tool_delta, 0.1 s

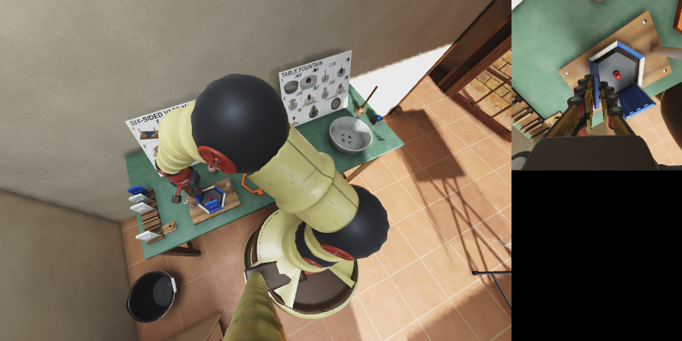R -246 784 258, 1 100 0, 99 -1 -10, 10. Camera 903, 0 91 42, 100 0 0

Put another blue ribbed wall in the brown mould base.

R500500507500500500490
